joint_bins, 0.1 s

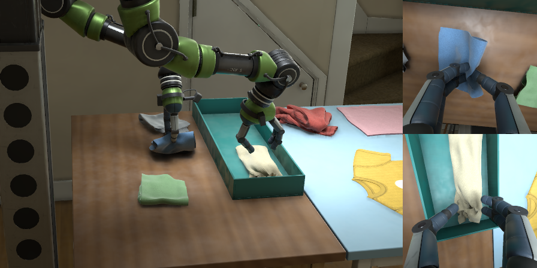R joints -11 10 70 16 -105 5, 491 -81 110, 23 24 -94, 97 0 24, 41, tips 0 -30 145, 12 28 147, -12 28 146. L joints -18 -23 95 40 -63 91, 281 98 65, 4 4 -100, 0 -100 -4, 0, tips 0 7 144, 12 -8 146, -12 -8 146. Torso joints 811. Base. Camera 34 -1543 788, 18 90 -39, 98 -18 4

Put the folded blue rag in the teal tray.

128 128 128 128 128 128 82 128 128 128 128 128 128 128 128 128 134 125 136 128 122 125 0 128 128 128 128 128 128 128 128 128 128 128 128 128
